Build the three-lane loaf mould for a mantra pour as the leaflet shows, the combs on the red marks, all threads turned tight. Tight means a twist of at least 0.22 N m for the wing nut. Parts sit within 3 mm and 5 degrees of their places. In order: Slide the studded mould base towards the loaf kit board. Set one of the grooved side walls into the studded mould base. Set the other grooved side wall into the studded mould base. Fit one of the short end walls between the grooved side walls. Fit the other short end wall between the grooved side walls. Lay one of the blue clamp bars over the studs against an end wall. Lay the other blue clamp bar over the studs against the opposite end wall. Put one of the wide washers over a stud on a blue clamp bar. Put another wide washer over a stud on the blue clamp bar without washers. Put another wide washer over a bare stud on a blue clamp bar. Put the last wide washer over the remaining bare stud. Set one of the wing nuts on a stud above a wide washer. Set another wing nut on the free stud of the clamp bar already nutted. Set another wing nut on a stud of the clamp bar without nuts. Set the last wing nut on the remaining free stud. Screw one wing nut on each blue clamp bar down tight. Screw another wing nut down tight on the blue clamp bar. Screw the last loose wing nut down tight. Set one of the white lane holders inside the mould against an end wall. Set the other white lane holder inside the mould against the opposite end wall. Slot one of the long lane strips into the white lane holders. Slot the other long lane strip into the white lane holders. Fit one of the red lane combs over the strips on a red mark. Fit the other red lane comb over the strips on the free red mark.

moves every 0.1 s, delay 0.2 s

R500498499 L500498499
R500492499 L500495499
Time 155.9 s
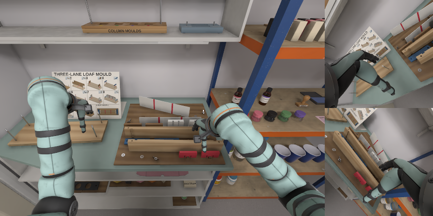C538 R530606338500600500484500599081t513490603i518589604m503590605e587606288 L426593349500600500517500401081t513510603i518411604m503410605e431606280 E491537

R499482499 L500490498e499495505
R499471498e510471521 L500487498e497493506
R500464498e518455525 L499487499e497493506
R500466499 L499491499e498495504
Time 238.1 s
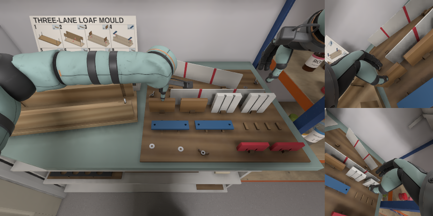C550 R560554325500600500517500598036t512515604i518564605m503564605e618523262 L496591344500600500500500400030t513482604i518440606m504439606e423543303 E500540

L498498499
hold
hold
L499505497
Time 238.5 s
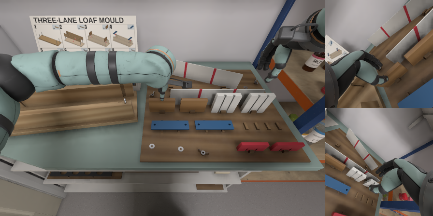C550 R560554325500600500517500598036t512515604i518564605m503564605e618523262 L495591344500600500500500400030t513482604i518440606m504439606e422543303 E500540

L499511496
L499513497
L499513499
L499512499
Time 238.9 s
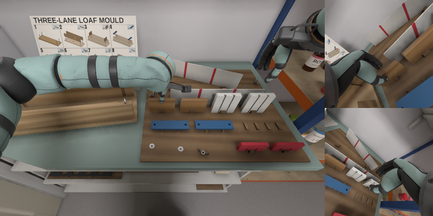C550 R560554325500600500517500598036t512515604i518564605m503564605e618523262 L495596343500600500500500400030t513482604i518440606m504439606e422545303 E500540

L499510498
L499505499
L499501499
hold
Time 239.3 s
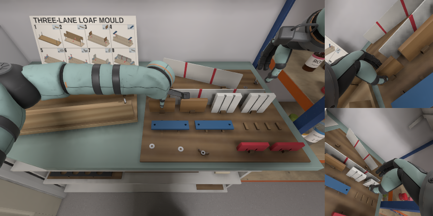C550 R560554325500600500517500598036t512515604i518564605m503564605e618523262 L495600343500600500500500400030t513482604i518440606m504439606e422548303 E500540

Lt500497500i500504500m500503500
Lt500495500i500506500m500506500
Lt500495500i500506500
Lt500495500i500506500m500506500
Lt500496500i500506500m500506500
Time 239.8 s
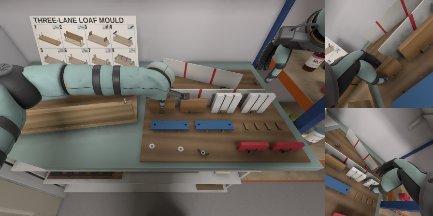C550 R560554325500600500517500598036t512515604i518564605m503564605e618523262 L495601343500600500500500400023t513479604i518444606m504443606e422548303 E500540

Lt500496500i500506500m500506500
Lt500496500i500507500m500506500
Lt500496500i500507500m500506500
Lt500499500i500502499m500506499
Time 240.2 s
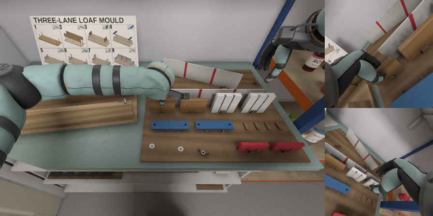C550 R560554325500600500517500598036t512515604i518564605m503564605e618523262 L495601343500600500500500400013t513475604i518450606m504449606e422548303 E500540

Lt500497499i500504498m500501499
Lt500492497i499506497m500501498
Lt501486496i499508497m500502498
L499497499t501486496i499509497m500504498
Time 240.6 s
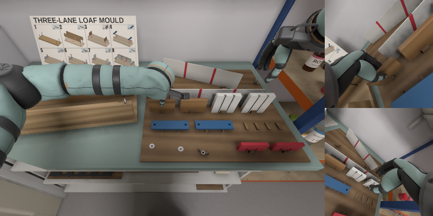C550 R560554325500600500517500598036t512515604i518564605m503564605e618523262 L495600343500600500500500400009t513475605i518453606m504453606e422548303 E500540

L499491499
L499484499
L499481498
L499482498
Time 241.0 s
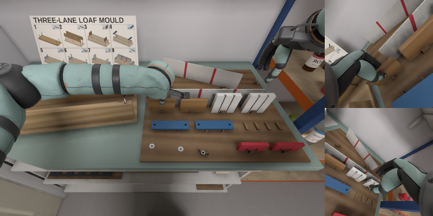C550 R560554325500600500517500598036t512515604i518564605m503564605e618523262 L495598343500600500500500400008t513473604i518453606m503452605e422546303 E500540

L499489499
L499495499
hold
hold
